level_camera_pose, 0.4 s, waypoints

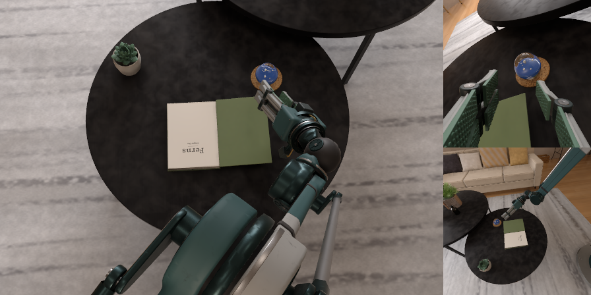R 155 1115 567, -27 55 79, 89 45 -1, 64. Camera 1575, 1 94 34, 100 -1 0
R539779392473555579589545499064

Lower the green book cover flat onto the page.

R540780383461552576583555504064
